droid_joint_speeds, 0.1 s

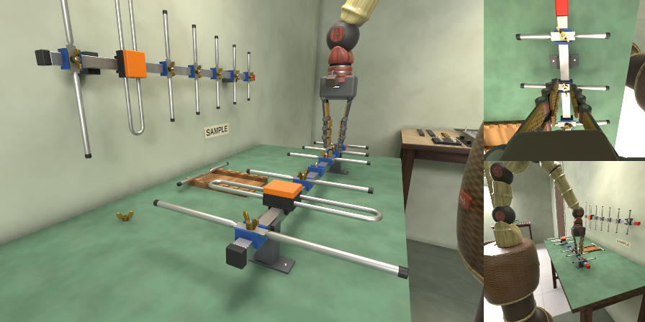R joints 16 9 41 101 0 29 80, 485 -128 109, 0 0 -100, -99 11 0, 22. Torso joints 266. Base. Camera 428 668 246, 39 -88 -26, -92 -40 0

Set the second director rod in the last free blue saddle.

[0.00, -0.06, -0.03, 0.03, 0.00, 0.06, 0.00, 0.84, 0.000, 0.000, 0.000, 0.00]
